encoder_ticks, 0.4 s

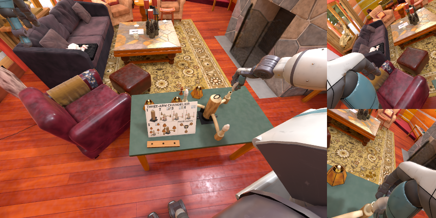R joints 80 96 -97 101 -130 36 -119, 501 -724 913, -2 1 -100, 86 -50 -2, 21, tips 21 37 153, 33 78 155, 9 79 154. L joints 83 34 -36 111 50 -113 46, 688 166 1335, 0 0 -100, -100 0 0, 119, tips 22 14 152, 30 -130 154, 6 -130 154. Torso joints 542. Base. Camera 129 -31 1512, 54 -25 -81, -42 -91 0
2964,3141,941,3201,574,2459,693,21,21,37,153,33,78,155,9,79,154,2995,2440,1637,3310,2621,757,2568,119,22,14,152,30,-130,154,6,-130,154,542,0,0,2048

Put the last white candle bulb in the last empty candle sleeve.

2921,3100,948,3071,821,2304,317,7,23,45,150,33,73,153,9,75,153,2995,2441,1638,3311,2622,757,2568,119,22,14,152,30,-130,154,6,-130,154,542,0,0,2048
